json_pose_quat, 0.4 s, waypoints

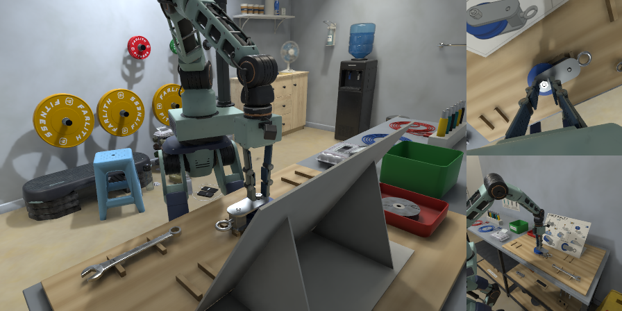R 558 18 87, 1 0 -100, 17 -98 1, 27. Base. Camera 1168 -242 424, -89 29 -35, 32 95 -4
{"arm": {"position": [0.558, 0.018, 0.087], "rotation": [0.002, 0.996, 0.087, 0.004], "gripper": 0.027}, "base": [0.000, 0.000, 0.000]}

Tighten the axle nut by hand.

{"arm": {"position": [0.558, 0.018, 0.088], "rotation": [0.003, 0.996, 0.088, 0.004], "gripper": 0.000}}
